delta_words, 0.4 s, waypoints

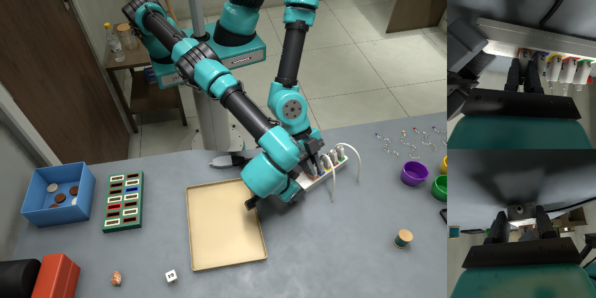R 131 763 490, 48 81 33, -57 -1 82, 49. L 189 732 530, 35 81 -48, 82 -2 57, 13. Camera 799, -6 76 64, 100 8 0

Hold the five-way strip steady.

R down 3 near 1 tipaway 0 open 14 L up 3 open 15
